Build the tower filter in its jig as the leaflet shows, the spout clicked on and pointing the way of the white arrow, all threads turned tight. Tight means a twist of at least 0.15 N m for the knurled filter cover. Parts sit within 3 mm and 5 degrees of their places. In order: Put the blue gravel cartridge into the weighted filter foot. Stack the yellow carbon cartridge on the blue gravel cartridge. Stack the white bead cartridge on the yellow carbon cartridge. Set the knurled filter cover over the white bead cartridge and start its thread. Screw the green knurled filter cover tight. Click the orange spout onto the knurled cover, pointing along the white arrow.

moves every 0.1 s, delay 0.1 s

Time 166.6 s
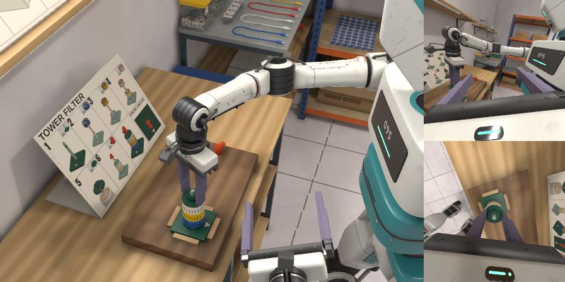C543 R486725442500600500424500565045e539670494 L533678400508507599595469495128e587720326

R500500500500446500500
R500500500500446500500
R500500500500447500500
R500500500500447500500
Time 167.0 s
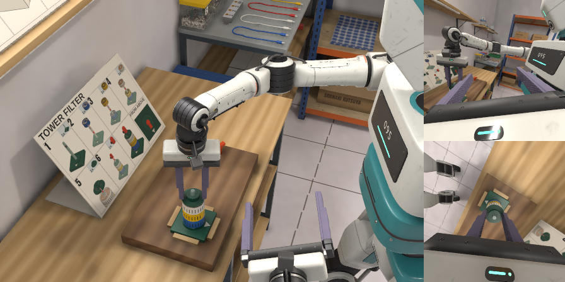C543 R486725442500600500402500478045e539669495 L533678400508507599595469495128e587720326

R500500500500447500500
R500500500500446500500e499501498
R500500500500446500500
R500500500501447500500
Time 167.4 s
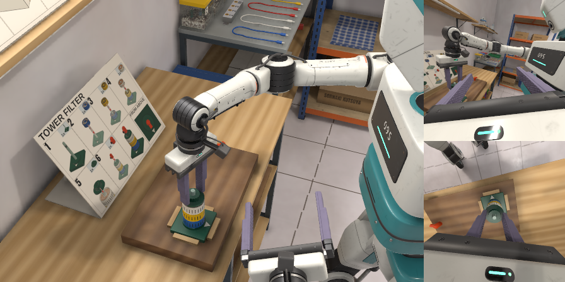C543 R486725442500600500450500413045e538669495 L533678400508507599595469495128e586720326

R500499500501447500500
R501500500500446500500
R500500500500446500500
R499500500500450500500
